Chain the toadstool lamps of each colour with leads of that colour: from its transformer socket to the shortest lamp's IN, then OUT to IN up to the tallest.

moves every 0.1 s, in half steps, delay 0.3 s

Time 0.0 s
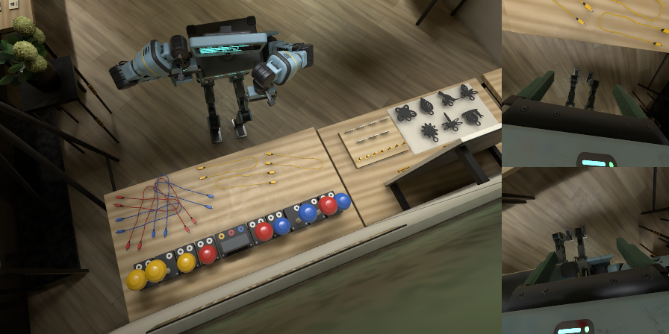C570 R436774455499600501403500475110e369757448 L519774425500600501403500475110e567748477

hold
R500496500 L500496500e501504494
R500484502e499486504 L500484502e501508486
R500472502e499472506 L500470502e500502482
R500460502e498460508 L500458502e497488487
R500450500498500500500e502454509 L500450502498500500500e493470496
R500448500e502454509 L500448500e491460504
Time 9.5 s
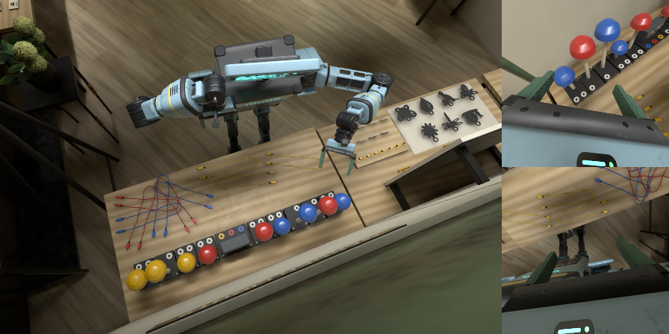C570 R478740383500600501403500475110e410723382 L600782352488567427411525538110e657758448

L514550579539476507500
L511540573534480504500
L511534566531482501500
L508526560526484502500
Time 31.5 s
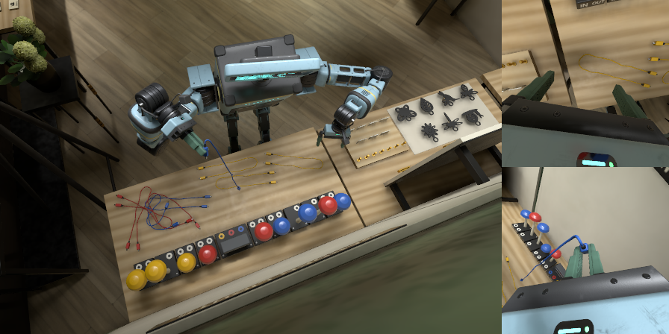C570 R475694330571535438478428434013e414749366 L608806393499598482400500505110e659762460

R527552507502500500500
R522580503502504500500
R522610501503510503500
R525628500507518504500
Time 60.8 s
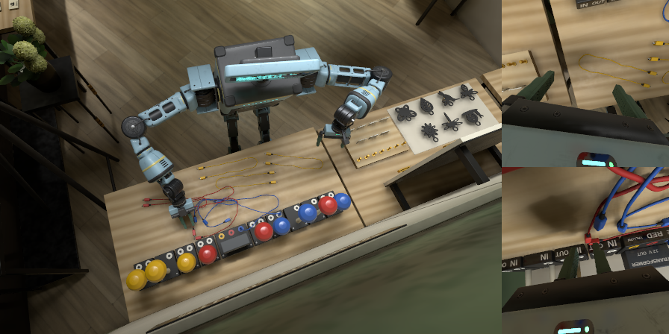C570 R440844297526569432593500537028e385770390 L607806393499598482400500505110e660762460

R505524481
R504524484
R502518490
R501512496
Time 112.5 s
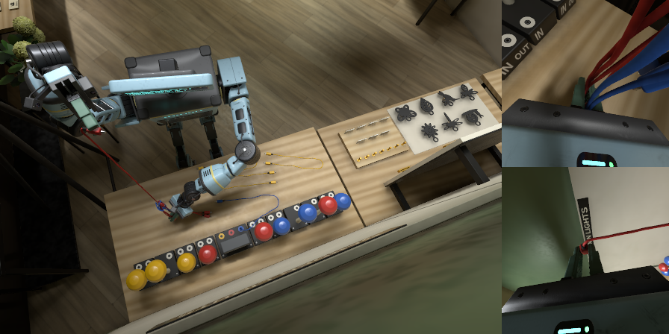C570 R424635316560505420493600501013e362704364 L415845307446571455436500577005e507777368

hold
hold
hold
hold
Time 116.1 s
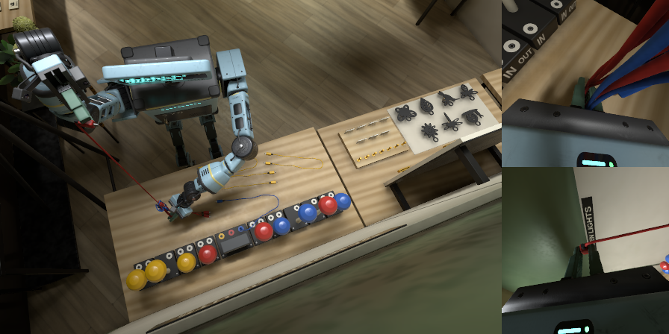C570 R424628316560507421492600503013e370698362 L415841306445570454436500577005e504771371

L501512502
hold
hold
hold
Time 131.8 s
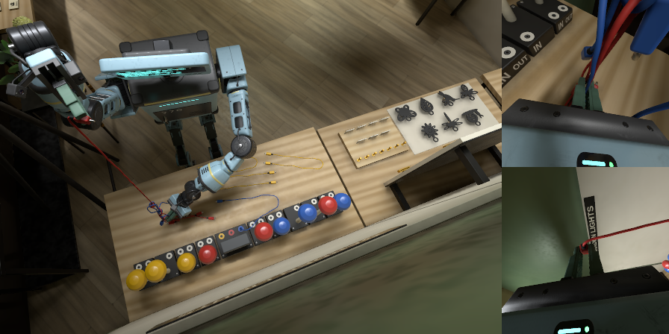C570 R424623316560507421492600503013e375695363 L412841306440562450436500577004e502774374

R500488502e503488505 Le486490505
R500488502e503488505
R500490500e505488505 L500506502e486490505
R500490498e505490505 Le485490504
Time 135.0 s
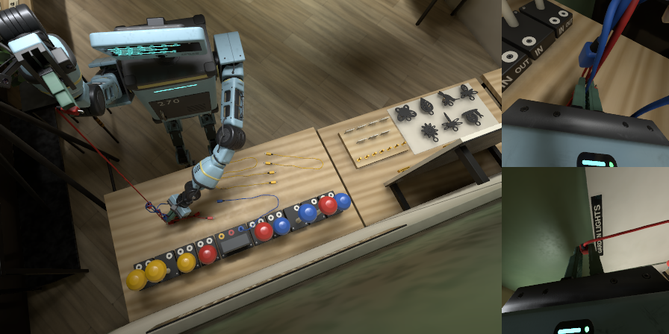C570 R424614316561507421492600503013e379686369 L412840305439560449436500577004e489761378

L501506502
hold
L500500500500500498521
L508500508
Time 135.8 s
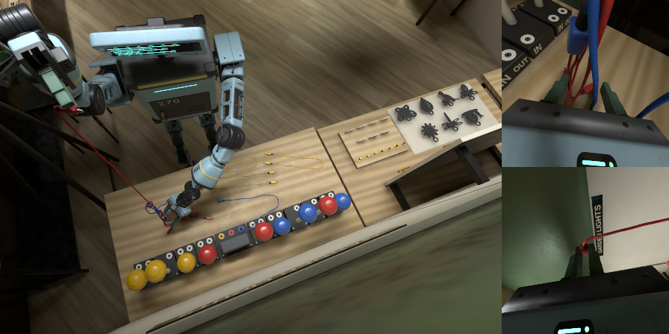C570 R423614316561507421492600503013e379685369 L412841306439562450436500577060e490761378

L555408546498500501500
L545402544e587448523
L540396540500500502500e571432519
L533390535500500502500e557424520
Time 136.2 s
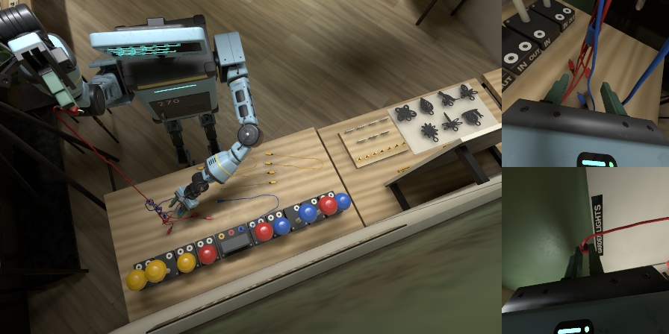C570 R424614316561507421492600503013e379685369 L423831315440562450436500577060e512763383

L525388531500502502500e545420519
L516386527500502502500e533416516
L509384523e523414516
L502390517500500502500e513418515
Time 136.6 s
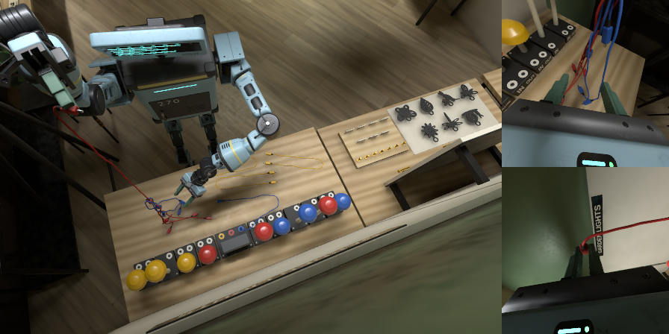C570 R424614316561507421492600503013e379685369 L432808323440561449436500577060e529751388

L495400511
L494426507
L496452501
L498476500
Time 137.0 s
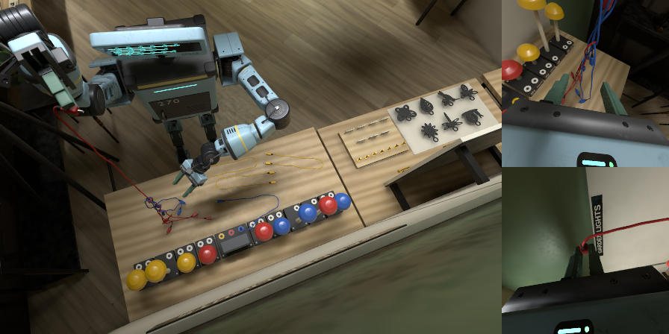C570 R424614316561507421492600503013e379685369 L435783328439560449436500577060e535733392

L498490500500500502500
L500498500
hold
hold
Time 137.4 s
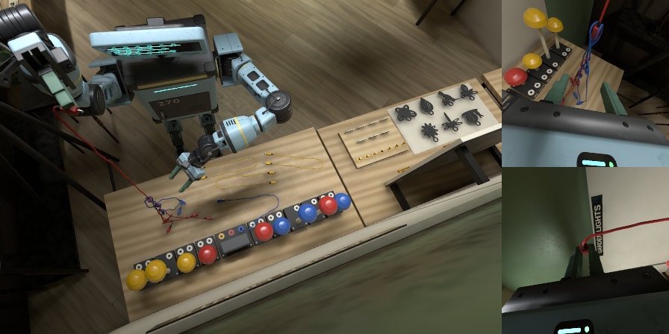C570 R424614316561507421492600503013e379685369 L434772329439560449436500577060e535725393

hold
hold
L496516501500500500474
L489538502
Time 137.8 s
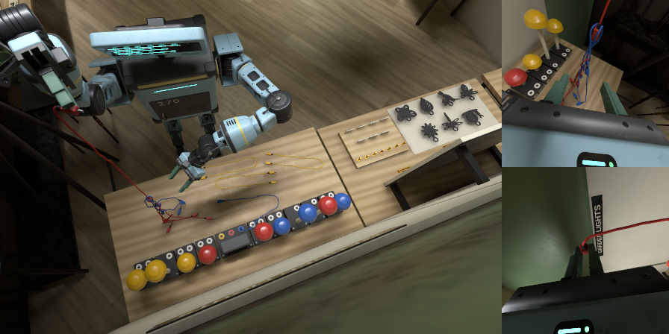C570 R424614316561507421492600503013e379685369 L434772329438559449436500577060e535725393

L480570499498500501500
L472596495
L465610492497500503500
L456612485e460602478
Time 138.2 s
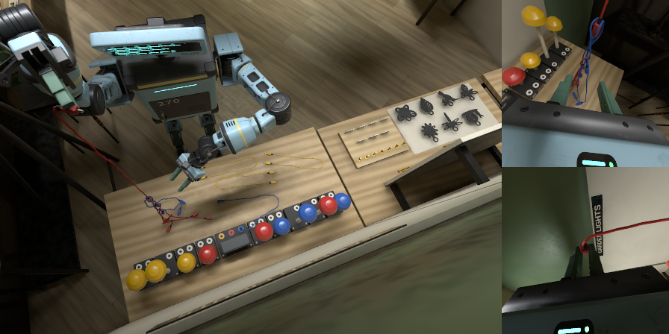C570 R424614316561507421492600503013e379685369 L433776329438559449436499577041e534728392

L446612477498500501500e444594478
L440600467498500501500e433584480
L438582458e425564480
L441556455500500502500e422538481
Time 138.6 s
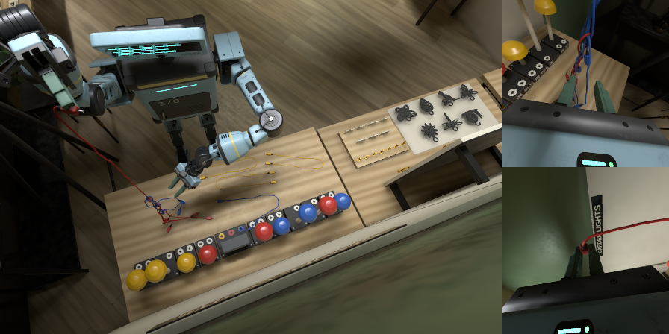C570 R424614316561507421492600503013e379685369 L425799327437557448436500577034e528749387

L453528464e440514485
L471510476498500501466e459502490
L486502488e481500495
L497498495500498500500
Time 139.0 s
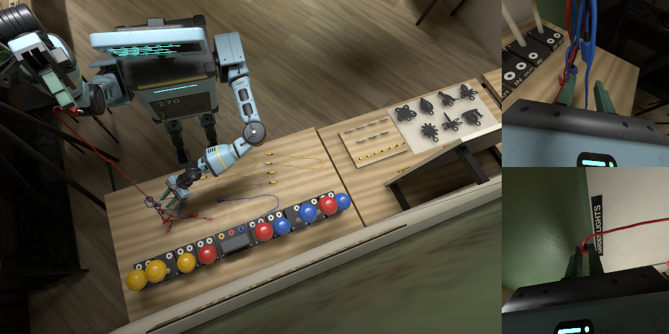C570 R424614316561507421492600503013e379685369 L411817319436556448436500577034e512763382

hold
hold
hold
hold
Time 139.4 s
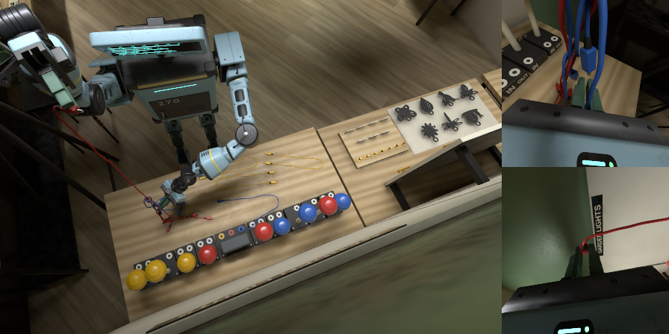C570 R424614316561507421492600503013e379685369 L407818315436555447436500577003e506763381

hold
L500500500
hold
L500502500
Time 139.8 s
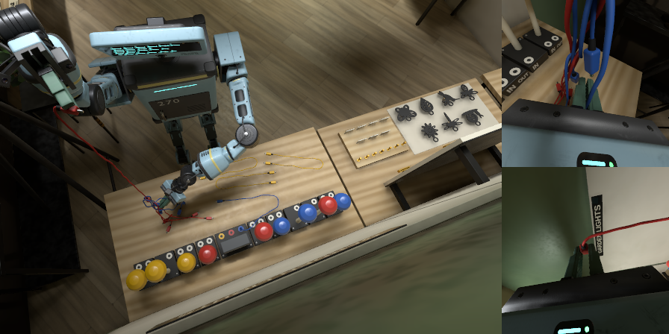C570 R424614316561507421492600503013e379685369 L407818315436555447436500577003e506763381

L500506502
L501510504500500498500
L501510502
L501512502502500499500
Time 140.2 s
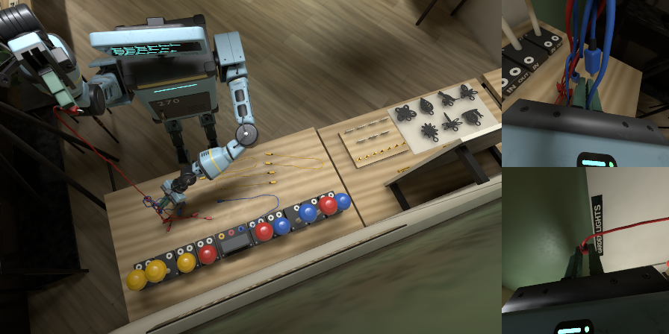C570 R424614316561507421492600503013e379685369 L407818315436555447436500577003e506763381

L501512502
L501510502
L501512502500500498500
L501512502
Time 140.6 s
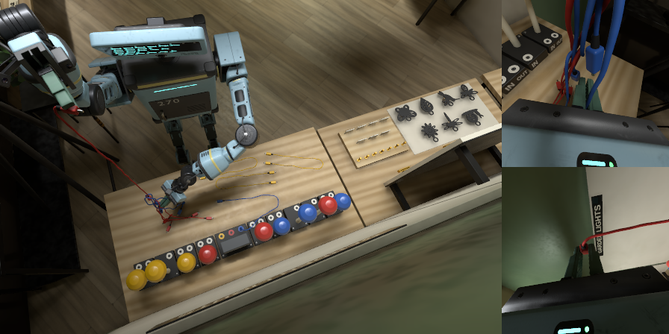C570 R424614316561507421492600503013e379685369 L407821316437556447436500577003e506764381

L499512504
L501512504502500499500
L501512502
L501510502
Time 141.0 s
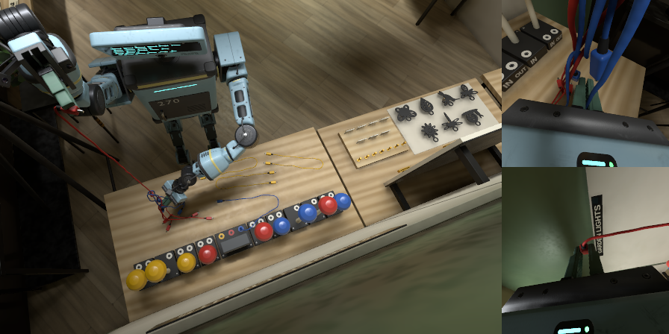C570 R424614316561507421492600503013e379685369 L408823317437557447436500577003e506765382

L501512504500502498500
L501512502
L500512502500500498500
L501516504
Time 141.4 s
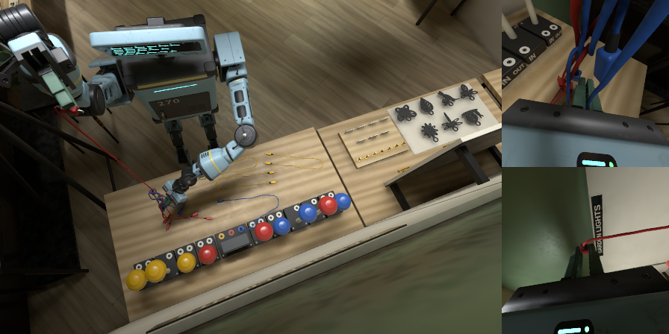C570 R424614316561507421492600503013e379685369 L408825317437558448436500577003e505766382

L501516504
L501514502502500499500
L501514502
L501514502
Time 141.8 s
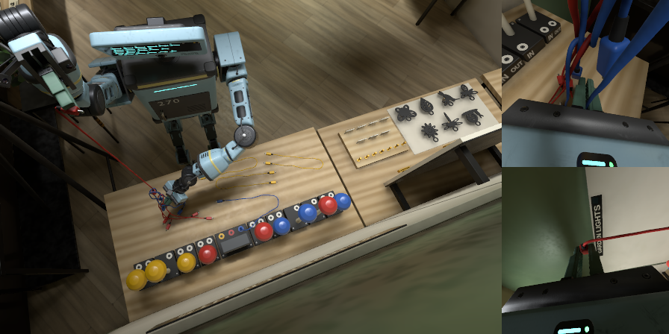C570 R424614316561507421492600503013e379685369 L408827318438560449436500577003e505767382

L501516502
L503516503500500498500
L501516502
L501516502
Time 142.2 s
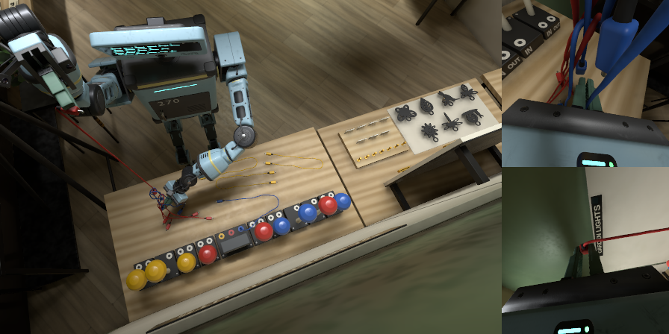C570 R424614316561507421492600503013e379686369 L408830319438561450436500577003e505767382

L501518504502498499500
L503518503
L501516502500500498500
L501518502
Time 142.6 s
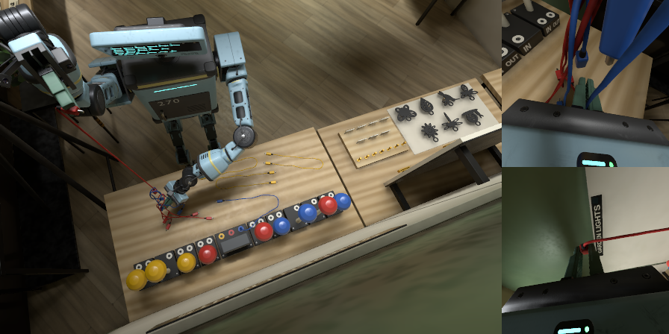C570 R424614316561507421492600503013e379686369 L408832319439561450437500577003e504769382

L501518504
L503518505502500499500
L503516503
L502514500
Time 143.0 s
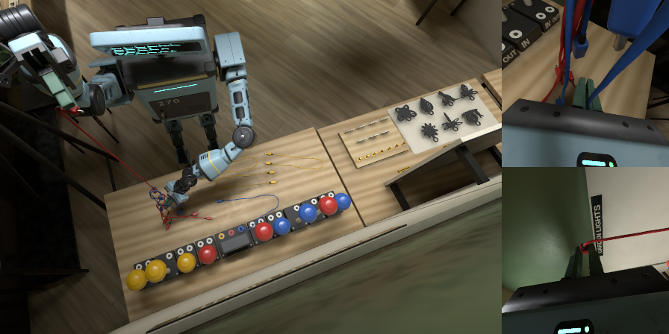C570 R424614316561507421492600503013e379686369 L409835320440563450436500577003e504770383

L501516502500500498500
L501516502
L501516504
L501514504500500498500
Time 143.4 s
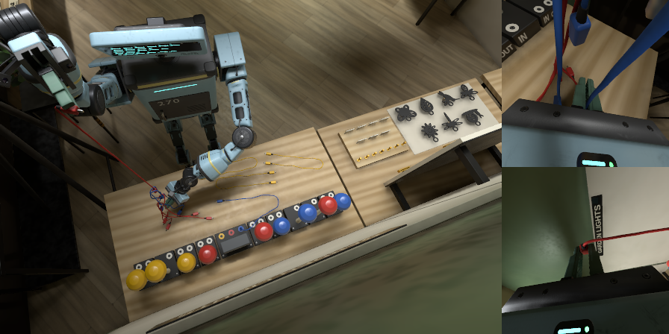C570 R424614316561507421492600503013e379685369 L409837320440563451436499577003e503771383

L503514503
L501514502500500498500
L501516502
L501514502502500499500
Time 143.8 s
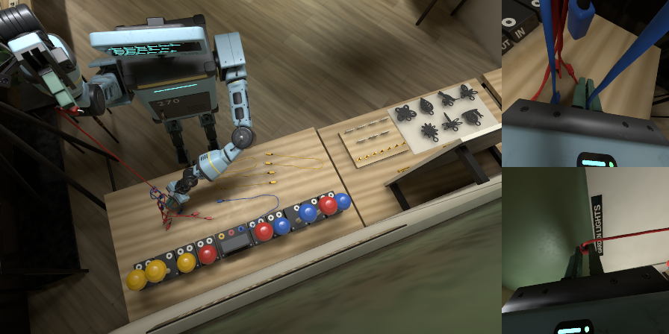C570 R424614316561507421492600503013e379685369 L409840321441565451436500577003e503772383

L501516502
L501512502
L501512504500500498500
L501510502
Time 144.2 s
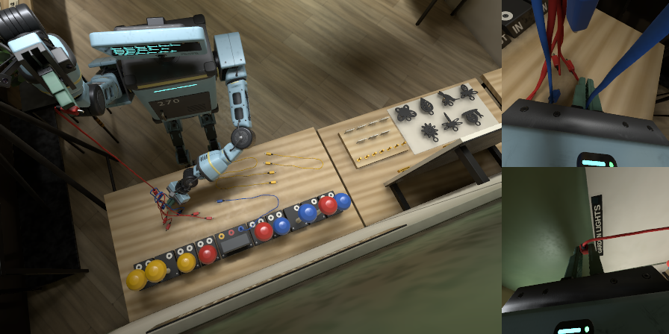C570 R424614316561507421492600503013e379685369 L410843322442566452436500577003e502773383

L501512502
L501510502
L502506500500500498500
hold
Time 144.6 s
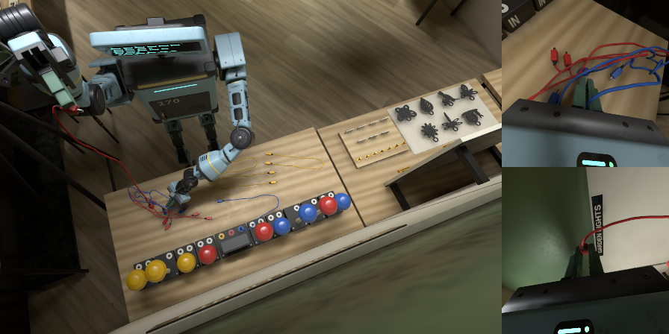C570 R424613316561507421492600503013e379685369 L410845323442567453436500577003e501774384

hold
hold
hold
hold
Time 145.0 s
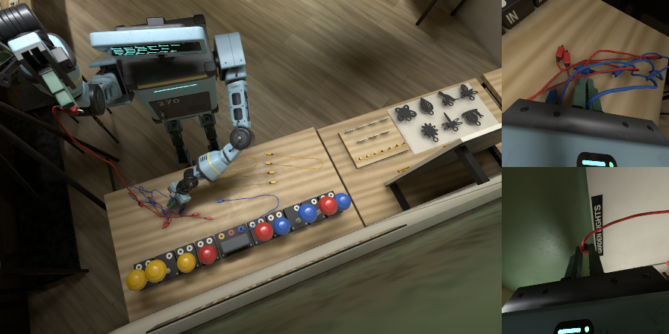C570 R424614316561507421492600503013e379685369 L410847323443567453436500577003e501775384

hold
hold
hold
hold
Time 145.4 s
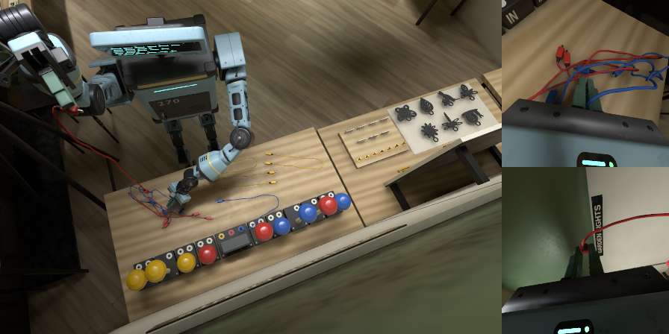C570 R424614316561507421492600503013e379685369 L410847323443567453436500577003e501775384

hold
hold
hold
hold
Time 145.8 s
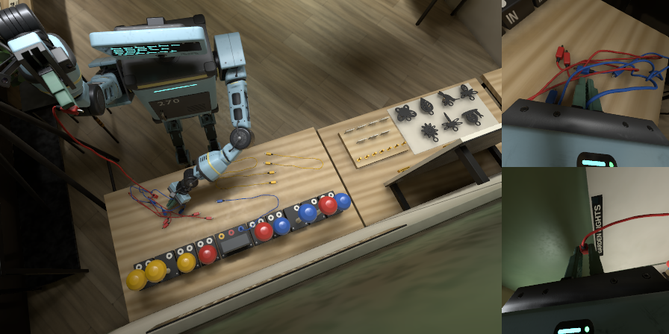C570 R424614316561507421492600503013e379685369 L410847323443567453436500577003e501775384

hold
hold
hold
hold
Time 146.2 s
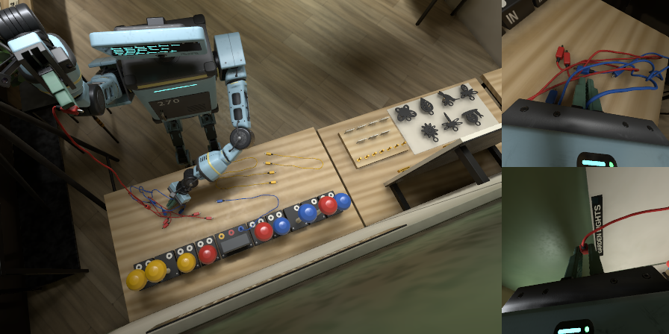C570 R424614316561507421492600503013e379685369 L410847323443567453436500577003e501775384

hold
hold
hold
hold
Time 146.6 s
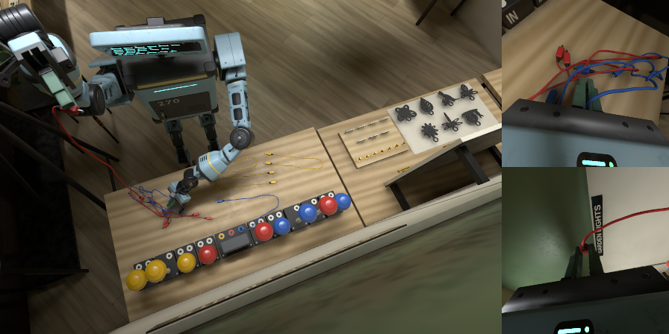C570 R424614316561507421492600503013e379685369 L410847323443567453436500577003e501775384

hold
hold
hold
hold
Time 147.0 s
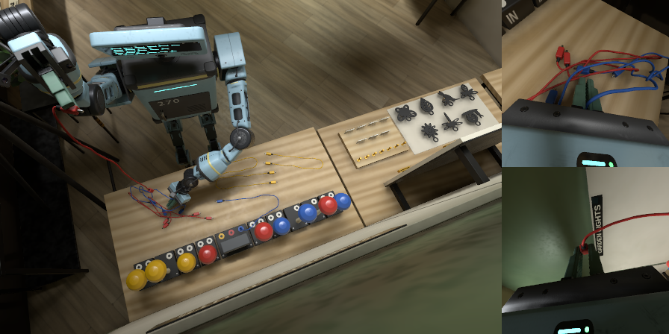C570 R424614316561507421492600503013e379685369 L410847323443567453436500577003e501775384

hold
hold
hold
hold
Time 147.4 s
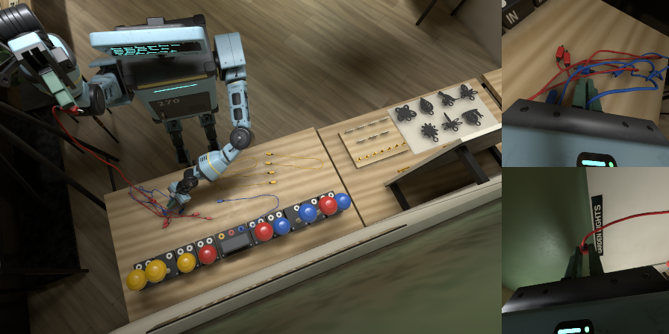C570 R424614316561507421492600503013e379685369 L410847323443567453436500577003e501775384

hold
hold
hold
hold
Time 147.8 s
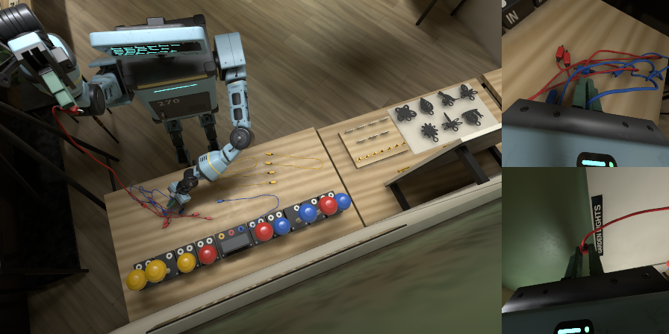C570 R424614316561507421492600503013e379685369 L410847323443567453436500577003e501775384

hold
hold
hold
hold
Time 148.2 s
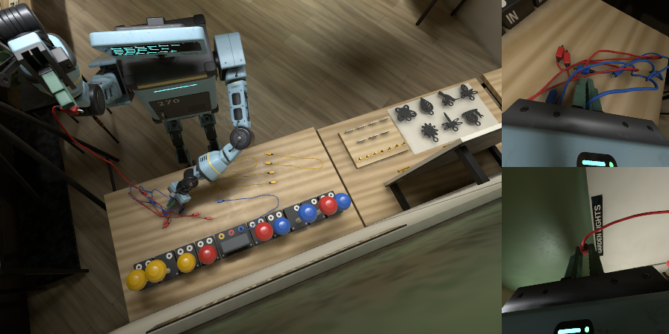C570 R424614316561507421492600503013e379685369 L410847323443567453436500577003e501775384

hold
hold
hold
hold
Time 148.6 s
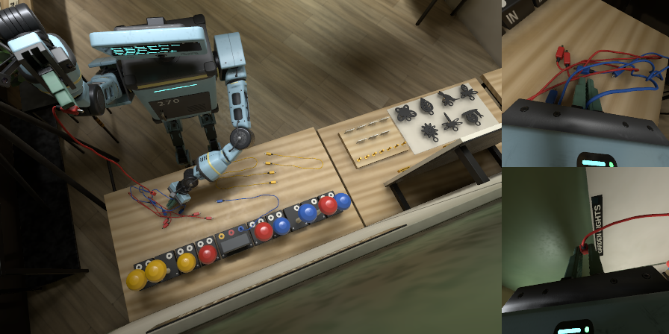C570 R424614316561507421492600503013e379685369 L410847323443567453436500577003e501775384

hold
hold
hold
hold
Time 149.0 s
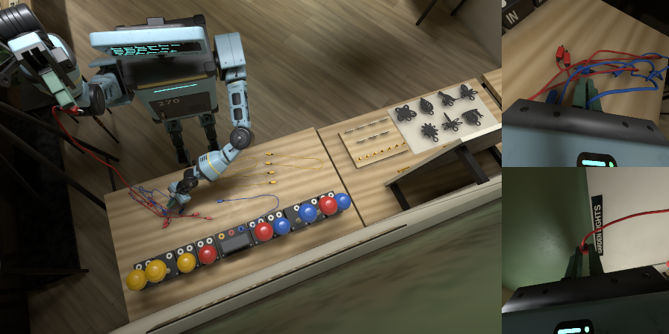C570 R424614316561507421492600503013e379685369 L410847323443567453436500577003e501775384

hold
hold
hold
hold
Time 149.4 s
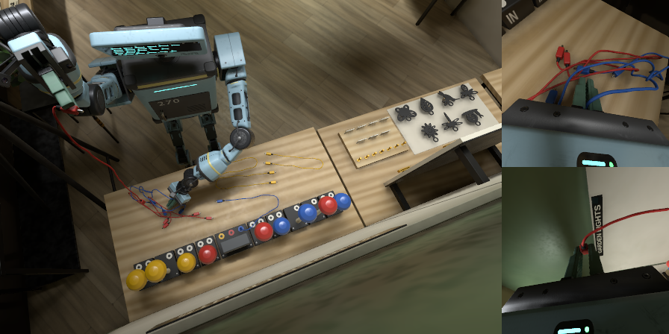C570 R424614316561507421492600503013e379685369 L410847323443567453436500577003e501775384

hold
hold
L500500500502500500527
hold
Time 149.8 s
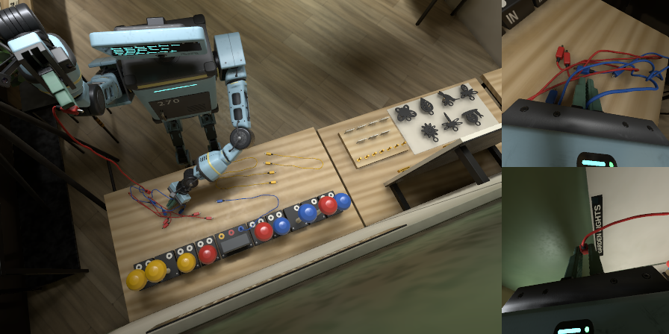C570 R424614316561507421492600503013e379685369 L410847323443567453436500577003e501775384

hold
hold
hold
hold
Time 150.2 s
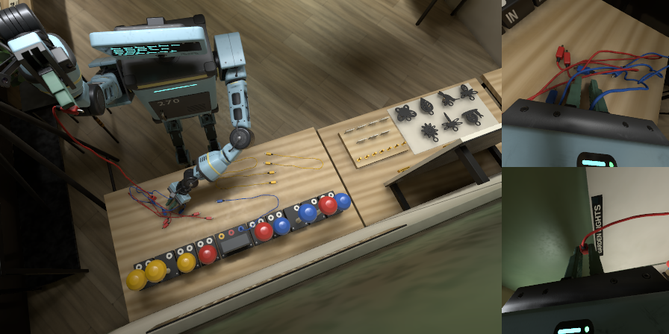C570 R424614316561507421492600503013e379685369 L410847323443567453436500577023e501774384

L503494505
L510484511e522494501
L524466518500498498500e540476497
L538446532506500493500e553448494
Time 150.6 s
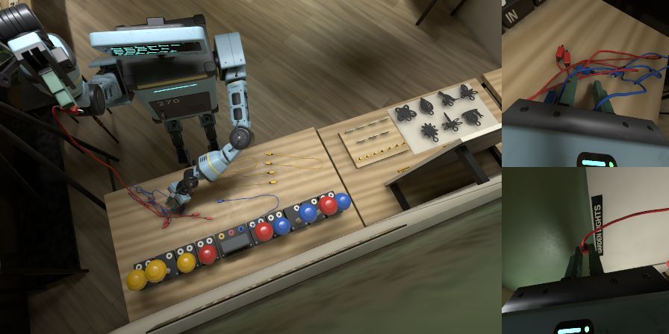C570 R424614316561507421492600503013e379685369 L410847323443567453436500577030e501774384

L546430540514500483500e545408484
L547422544523500473500e520370476
L548420547531500464500e501358480
L550418547534500461500
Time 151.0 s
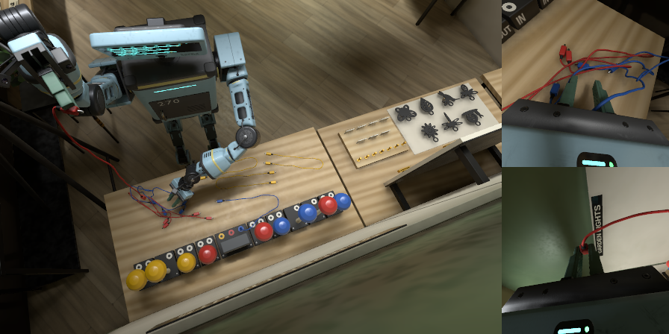C570 R424614316561507421492600503013e379685369 L415840327445570454436500577030e509769383

L546422548535500459500
L541430543534500461500
L531446532528500470500
L522464522519500480500
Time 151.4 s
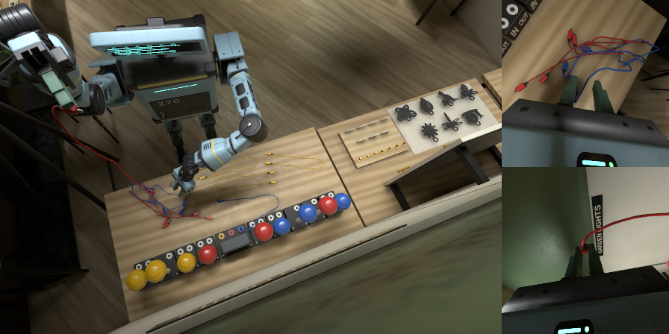C570 R423613316561507421492600503013e379685369 L426822337464588470435500576030e511741380

L509480513511500488500
hold
L500498500
hold
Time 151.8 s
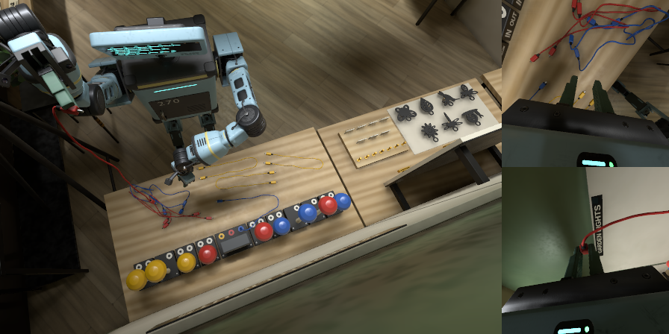C570 R424614316561507421492600503013e379685369 L434810344486598488435500576030e508729380

hold
hold
hold
hold
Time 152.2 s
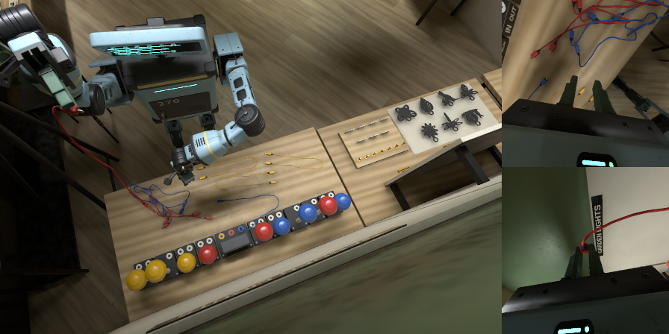C570 R424614316561507421492600503013e379685369 L434809345488599490435500576030e507728380

hold
hold
hold
hold
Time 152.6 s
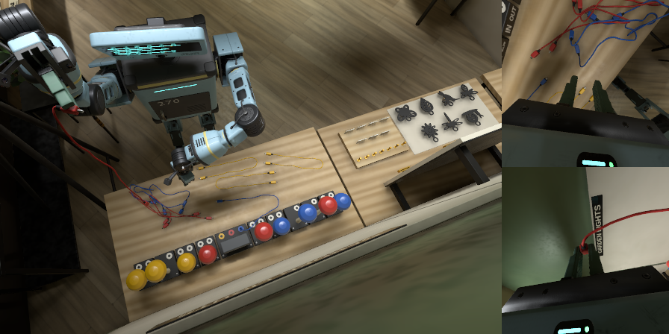C570 R424614316561507421492600503013e379685369 L434809345488599490435500576030e507728380

hold
hold
hold
hold
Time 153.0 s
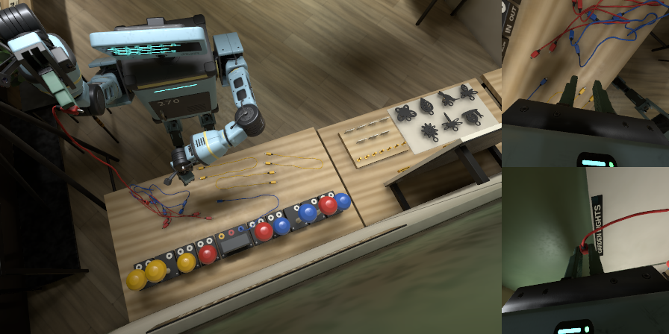C570 R424614316561507421492600503013e379685369 L434809344488599490435499576030e507728380

hold
hold
hold
R501506494 L500506500502500499500e503512497
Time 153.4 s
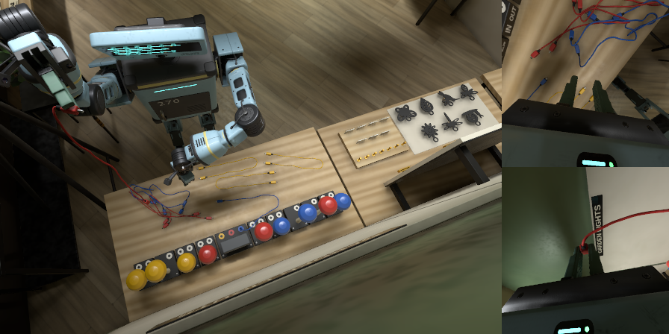C570 R424614316561507421492600503013e379685369 L434809344488599490435500576030e507728380

R504526484502500500500e512522486 L500524502504500499500e515560487
R506548477504500501500e521540474 L500544502504500501500e530606476
R507556481e522554470 L504554501e531624475
R502552499500502500500e519556472 L502554499e524624479
